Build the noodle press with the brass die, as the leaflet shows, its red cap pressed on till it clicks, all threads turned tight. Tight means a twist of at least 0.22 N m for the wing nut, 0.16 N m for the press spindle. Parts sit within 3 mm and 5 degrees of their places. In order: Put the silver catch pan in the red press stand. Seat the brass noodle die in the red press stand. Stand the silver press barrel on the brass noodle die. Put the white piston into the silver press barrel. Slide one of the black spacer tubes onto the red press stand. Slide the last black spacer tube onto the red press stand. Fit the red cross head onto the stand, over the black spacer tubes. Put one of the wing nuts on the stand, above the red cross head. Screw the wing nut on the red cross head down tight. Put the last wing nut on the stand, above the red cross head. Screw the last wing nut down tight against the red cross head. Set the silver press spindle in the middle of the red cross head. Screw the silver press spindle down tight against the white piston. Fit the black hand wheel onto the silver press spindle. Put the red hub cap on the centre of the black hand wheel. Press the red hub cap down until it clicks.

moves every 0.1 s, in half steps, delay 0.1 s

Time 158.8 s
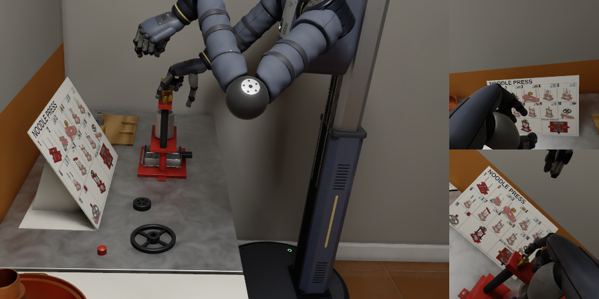C525 R474619589475597494406474479053t515502624i516596625m506544574r490541566l479539560e504608674 L457581565481591537589500546018t515476624i515430625m506457574r490460566l478461559e520583500

R520500519i498497500
R525500512i498496500
R529500505i499495500
R529500496i500494501
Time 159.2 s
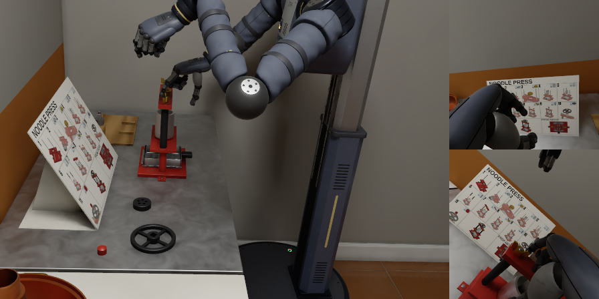C525 R477619592475597494406474479053t515502624i514596625m506544574r490541566l479539560e506609675 L457581565481591537589500546018t515476624i515430625m506457574r490460566l478461559e520583500

R527500486
R521500479i501494501
R513500473i502494501
R503500470
